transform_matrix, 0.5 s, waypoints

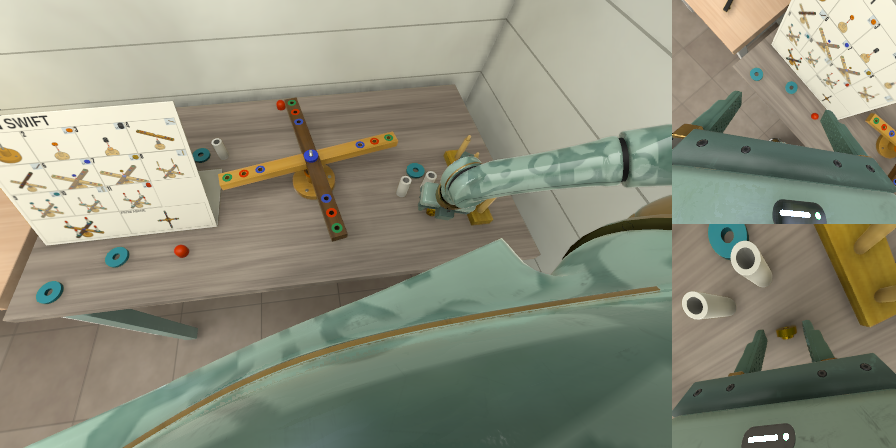R 336 -397 34, 27 -17 -95, -56 -83 -1, 50. L 419 383 333, 47 18 -86, 35 -94 -1, 110. Base. Camera 99 -25 637, 43 -18 -89, -39 -92 0
right matrix: 0.785 -0.557 0.271 0.336 -0.529 -0.830 -0.174 -0.397 0.322 -0.007 -0.947 0.034; gripper: 0.050
left matrix: 0.810 0.350 0.470 0.419 0.300 -0.937 0.182 0.383 0.503 -0.006 -0.864 0.333; gripper: 0.110
base: 0.000 0.000 0.000

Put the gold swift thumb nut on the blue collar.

right matrix: 0.800 -0.559 -0.217 0.343 -0.538 -0.829 0.152 -0.402 -0.265 -0.005 -0.964 0.034
left matrix: 0.810 0.350 0.470 0.419 0.300 -0.937 0.181 0.383 0.503 -0.006 -0.864 0.333
